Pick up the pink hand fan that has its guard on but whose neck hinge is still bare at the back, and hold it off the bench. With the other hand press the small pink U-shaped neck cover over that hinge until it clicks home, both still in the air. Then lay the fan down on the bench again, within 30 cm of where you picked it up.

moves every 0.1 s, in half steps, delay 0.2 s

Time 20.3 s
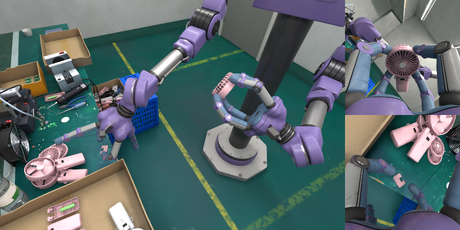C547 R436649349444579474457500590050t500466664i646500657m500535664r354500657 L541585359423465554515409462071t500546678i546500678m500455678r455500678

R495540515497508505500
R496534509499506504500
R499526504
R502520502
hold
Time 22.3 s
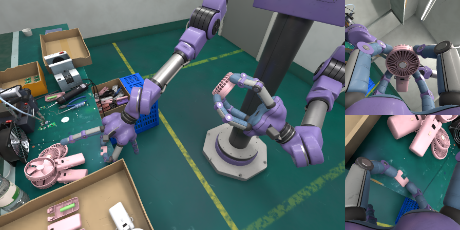C547 R436658351440576476462500593035t500472663i646500657m501527663r354500657 L541585359423465554515409462071t500546678i546501678m500456678r455500678

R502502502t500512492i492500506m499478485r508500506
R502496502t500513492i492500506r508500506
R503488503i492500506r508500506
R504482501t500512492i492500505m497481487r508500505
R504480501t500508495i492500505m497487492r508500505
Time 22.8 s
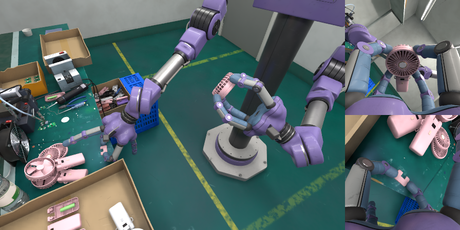C547 R436657352440577476462500593033t500473663i636500665m502525662r364500665 L541585359423465554515409462071t500546678i546501678m500456678r455500678

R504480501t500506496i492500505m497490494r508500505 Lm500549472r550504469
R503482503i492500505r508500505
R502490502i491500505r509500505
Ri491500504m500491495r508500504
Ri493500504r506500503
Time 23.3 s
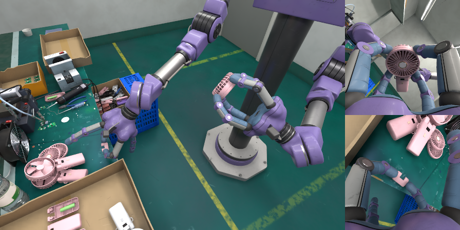C547 R437652352440577476462500593033t500472663i624500673m499525662r376500673 L541585359423465554515409462071t500546678i546501678m500456678r455501678

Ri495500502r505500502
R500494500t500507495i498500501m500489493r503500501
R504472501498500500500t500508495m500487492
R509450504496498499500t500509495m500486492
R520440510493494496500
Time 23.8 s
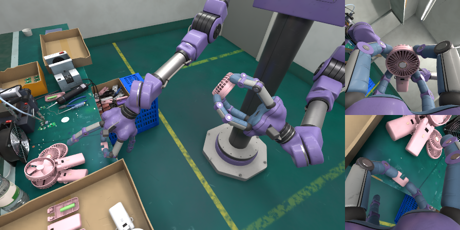C547 R437651352440577476462500593033t500472663i616500677m500525662r385500677 L541585359423465554515409462071t500546678i546501678m500456678r455501678

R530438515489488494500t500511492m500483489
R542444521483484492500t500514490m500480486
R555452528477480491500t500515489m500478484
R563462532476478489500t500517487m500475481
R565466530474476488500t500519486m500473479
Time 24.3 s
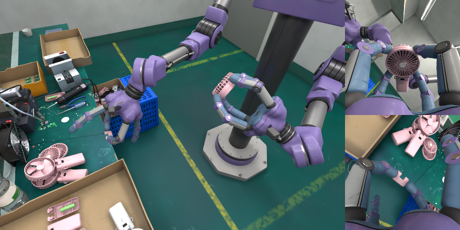C547 R445636356447576462454511588033t500472663i616500677m500525663r385500677 L541585359424465554515409462071t500546678i546501678m500456678r455501678

R566468528474476488500
R565468530474476488500
R563468530474476486500t500519485
R563468530474474486500
R566468528474474488500
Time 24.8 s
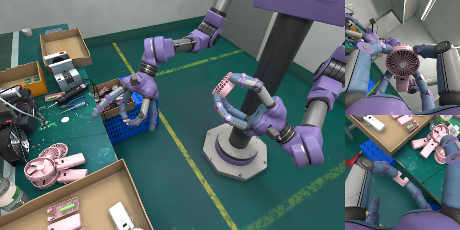C547 R463626363464568436439535572033t500473664i616500677m500525663r385500677 L541585359424465554515409462071t500546678i546501678m500456678r455501678

R566468528474474488500
R563468530474476486500
R563468530474476486500
R564468528474474486500
R564470528474474488500
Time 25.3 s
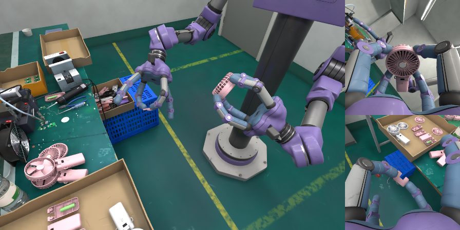C547 R481617370487554417431555547033t500473663i616500677m500525663r385500677 L541585359424465554515409462071t500546678i546501678m500456678r455501678

R561470529472476488500
R561470529472476486500
R562470528474474486500
R562468528474474488500
R562468528474476488500
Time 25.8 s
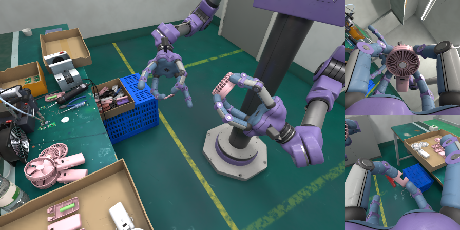C547 R500608377511534406431570517033t500473663i616500677m500525663r385500677 L541585359423465554515409462071t500546678i546501678m500456678r455501678

R562472528474476488500
R560474523474476488500
R559476519476478489500
R557482510482482490500
R557492500485486493500
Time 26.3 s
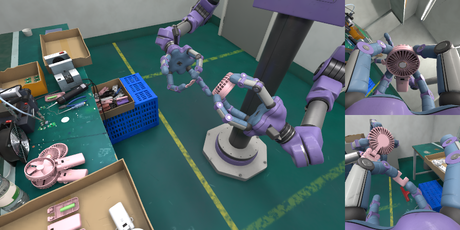C547 R517599384533510406438577486033t500473663i616500677m500525663r385500677 L541585359423465554515409462071t500546678i546501678m500456678r455501678

R553500491489488496500
R544506487493492496500 Lt500463482i448503468m500548472
R525506489497496497500
R509504496t500517486i499500501m501476482r501500501
Rt500514489i496500502m501481487r504500502
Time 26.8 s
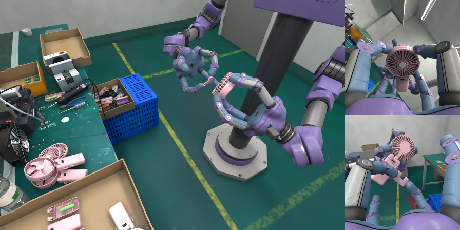C547 R531597383542498409444578472033t500473663i616500677m500525663r385500677 L541585359423465554515409462071t500546678i546501678m500456678r455501678

Rt500510493i495500502m501486492r505500502
R500500500i498500501m501487492r502500501
R506488493504496501500t500509493i501500499r499500499
R514470483508492502500r497500499
R520460476509492504500t500510493i502500499m500486491
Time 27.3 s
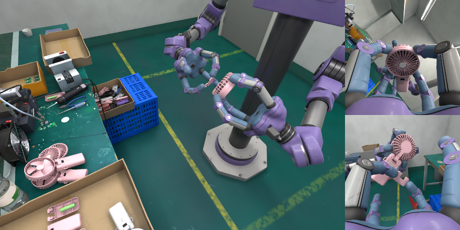C547 R532597382543498410444578472033t500473663i612500679m501525663r388500679 L541585359423465554515409462071t500546678i546501678m500456678r455501678

R522462474507492504500i502500499r498500499
R522476476506492501500t500509494
R521488480504496501500
R517496487502498500500
R512500492
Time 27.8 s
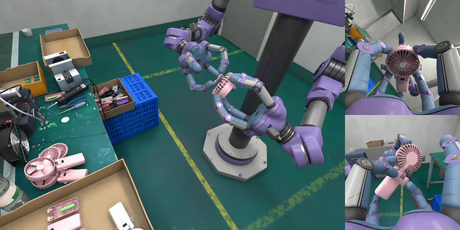C547 R537590376549505413444579473033t500473663i615500677m500525663r385500677 L541585359423465554515409462071t500546678i546501678m500456678r455501678

R505504495
R505504497
R507502497
R507502495
R505502495
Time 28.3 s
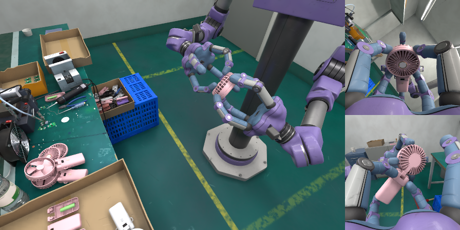C547 R540590375550505413444579473033t500473663i615500677m500525663r385500677 L541585359423465554515409462071t500546678i546501678m500456678r455501678

R505504495502500500500
R509504494t500511492i501500500m500483488
R512506490502502498500t500513491m500480486 Lm500547474
R515508489t500515490m500477483
R517508487502502498500t500516489m500474481
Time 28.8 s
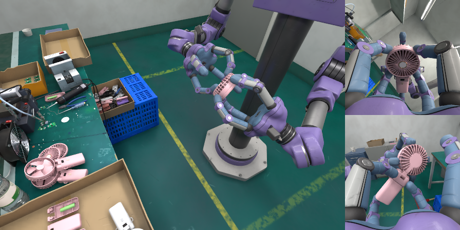C547 R542590373550506413444579474033t500473662i616500677m501526663r385500677 L542586359424465554515409462071t500547678i546501678m500456677r455501678

R517508487t500518487m499472478
R519510486 Lm499545476r549504472
R520510484 Lt500460480i448498469m499547473r549498472
R522510484m498471478
R519510486
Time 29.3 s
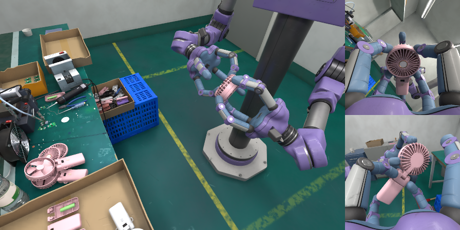C547 R544592372548506413445580475033t500473662i616500677m502526663r385500677 L543586358424466556513408463071t500548679i546503678m501458676r456502676

hold
R506502493500498500500
R497498497498498502500
R491496502
R491494506
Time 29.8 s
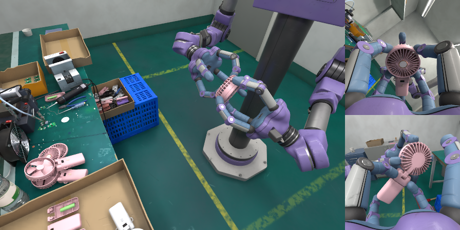C547 R545592371549506413445579475034t500473661i616500677m503526662r385500677 L543586358425467557512408463071t500548679i547503679m502458675r456501675

R488494508
R486492509 L493498505503496503500
R486492509
R488494508 Lm500549471r550500471
R493496505
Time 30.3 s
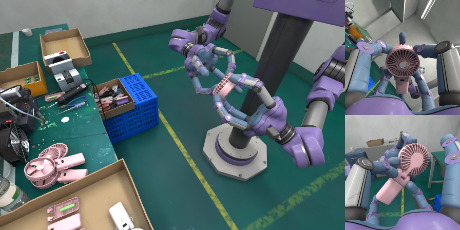C547 R542591373549506413444579474033t500473662i616500677m502526663r385500677 L541585359424465555514409462071t500547678i546501678m501456677r455500677

Lt500463481m501551469r551500470
hold
Rt500519486m500472477 Li449501470
Rt500518489m501473483
Rt500510494i502500499m500482488r497500499
Rt500494507i511500494m500502508r488500494
Rt500452520i519500489m499546520r480500489
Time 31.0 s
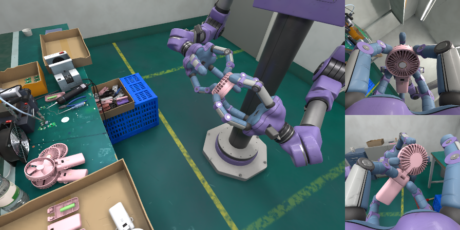C547 R541590374549506413444579474033t500473663i616500677m501526664r385500677 L541585360424464554515409461071t500546678i546501678m501456677r455500677

Rt500429518i523500485m499568519r482500490
Rt500431507i516500489m499567509r484500489
Ri512500491m499546496r486500489 L500498500
Rt500482495i507500494m500526493
Ri505500496r494500495
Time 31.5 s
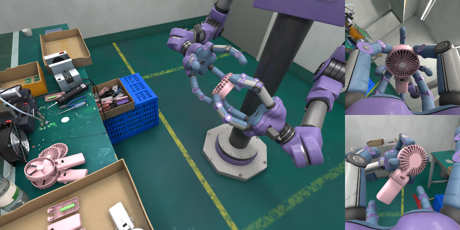C547 R540590374549506413444579474155t500409684i638500664m500583685r364500666 L541585359424465554515409462071t500546678i546501678m501456677r455500677

Rt500495499m500507498
Rt500498500
Rt500499500
Rt500503500m500497500
R510510512502502498500t500513500m500488500 Lt500463482m500551468r551500469
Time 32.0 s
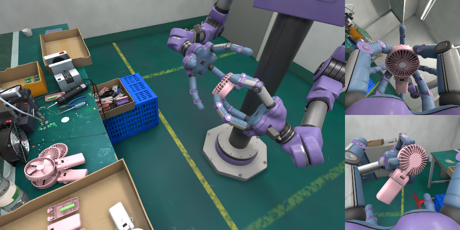C547 R540590374549506413444579474195t500389679i646500657m500610679r354500657 L541585359424465554515409462071t500546678i546501678m501456677r455500677

R520524529507504495500
R527530536508506493500t500510500m500489500
R524526532508506493500t500506500m500489500
R516516520t500505500m500489500
Rt500505500m500489500
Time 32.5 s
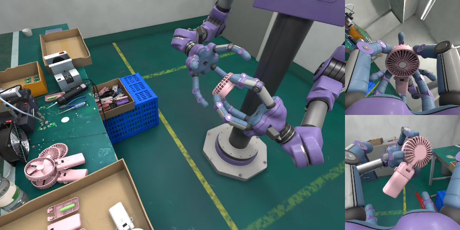C547 R544594379547508412446581479175t500402679i646500657m500597679r354500658 L541585359424465554515409462071t500546678i546501678m501456677r455500677

R502502500t500507500m500489500
Rt500508500m500489500
Rt500508500m500489500
Rt500508500m500489500
Rt500508500m500488500 Lt500464483i449500471m500552467r551499469
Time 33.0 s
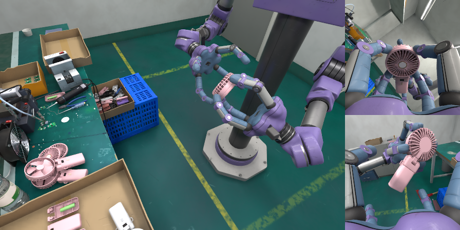C547 R546596381546509412447583481149t500412679i646500657m500581679r354500658 L541585359424465554515409462071t500546678i546501678m501456677r455500677

Rt500508500m500488500
Rt500508500m500488500
Rt500508500m500488500
Rt500509500m500488500
Rt500511500m500487500
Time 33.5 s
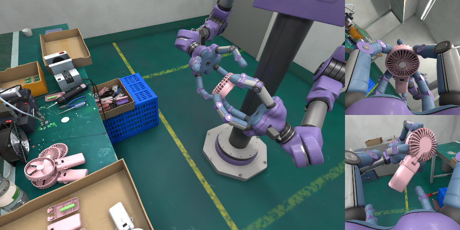C547 R546596381546509412447583481120t500425679i646500657m500564679r354500658 L541585359424465554515409462071t500546678i546501678m501456677r456499677

Rt500512500m500487500
Rt500512500m500487500
Rt500513500m500487500
Rt500513499m500487499
Rt500513499m500487499
